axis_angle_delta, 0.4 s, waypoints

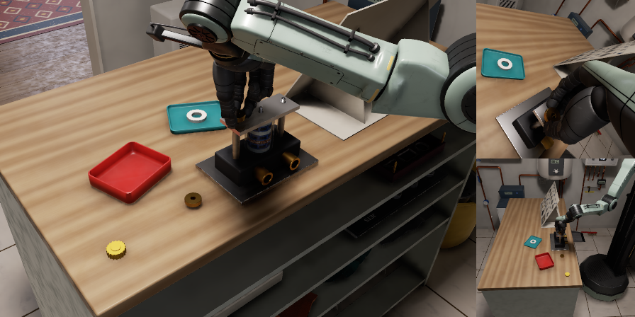R 632 83 150, 0 1 -100, 18 -98 -1, 21, tips 18 34 149, 31 75 150, 8 74 150, -14 48 79. Camera 208 685 628, 45 -64 -62, -81 -58 2

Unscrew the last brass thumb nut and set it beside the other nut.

position: 0.0 0.0 0.1; rotation: 0.00 0.01 1.00 32.8; gripper: 0.4; thumb: 0.3 2.5 -0.8; index: -0.2 -1.0 -0.4; middle: 0.0 -1.0 -0.4; ring: 0.0 0.0 -0.6
